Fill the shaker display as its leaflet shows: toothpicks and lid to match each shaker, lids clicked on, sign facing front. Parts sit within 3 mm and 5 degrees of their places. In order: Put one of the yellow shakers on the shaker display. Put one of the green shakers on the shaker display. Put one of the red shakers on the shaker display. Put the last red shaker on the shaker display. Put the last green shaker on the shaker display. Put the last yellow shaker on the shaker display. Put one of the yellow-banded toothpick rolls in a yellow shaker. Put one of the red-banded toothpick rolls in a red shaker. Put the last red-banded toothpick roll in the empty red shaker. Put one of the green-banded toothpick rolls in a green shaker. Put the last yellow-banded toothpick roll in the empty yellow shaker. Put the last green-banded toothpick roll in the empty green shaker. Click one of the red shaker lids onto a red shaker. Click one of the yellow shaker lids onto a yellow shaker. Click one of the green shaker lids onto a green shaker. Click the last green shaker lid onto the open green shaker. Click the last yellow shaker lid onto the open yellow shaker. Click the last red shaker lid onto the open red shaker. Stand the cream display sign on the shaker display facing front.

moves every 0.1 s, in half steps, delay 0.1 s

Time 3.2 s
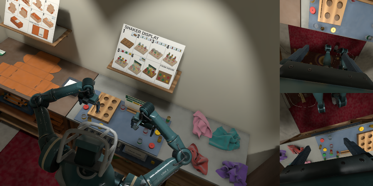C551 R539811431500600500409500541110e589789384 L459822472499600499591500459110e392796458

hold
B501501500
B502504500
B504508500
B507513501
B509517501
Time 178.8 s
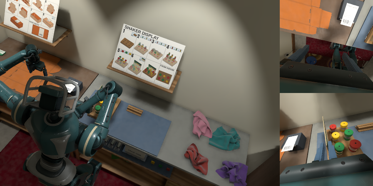C551 R455853509531550581593499464015e495777477 L368822531500600499592500460110e308799499

R498426496
R500438497
R498452499
R500468500
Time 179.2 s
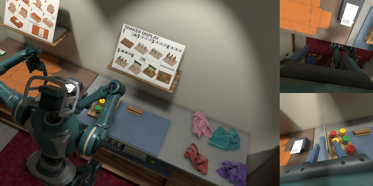C551 R455838507531550581593499464050e499767470 L368822531500600499592500460110e308799499

R500482500
hold
hold
hold
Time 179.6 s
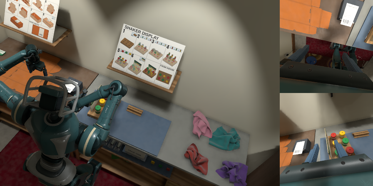C551 R455833507531550581593499464050e501765468 L368822531500600499592500460110e308799499

R505518504
R511538506
R515558510e494528521
R517570511e490536525
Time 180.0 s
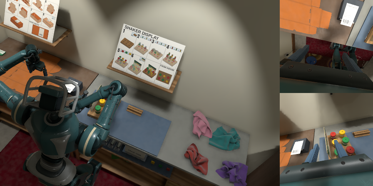C551 R456838508531550581593499464050e501767469 L368822531500600499592500460110e308799499

R513572510e488544528
R508568509e488544528
R505552507e488536521
R502536504e492524514
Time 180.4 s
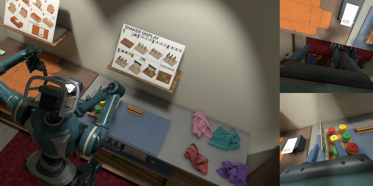C551 R459853510531550581593499464050e498776475 L368821531500600499592500460110e308799499

R500520503
hold
hold
hold
R507500498
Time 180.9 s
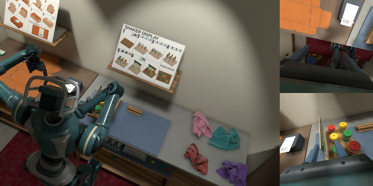C551 R459857511531550581593499464050e497779477 L368822531500600499592500460110e308799499

R512500494
R512500494
R511500496
R510500497
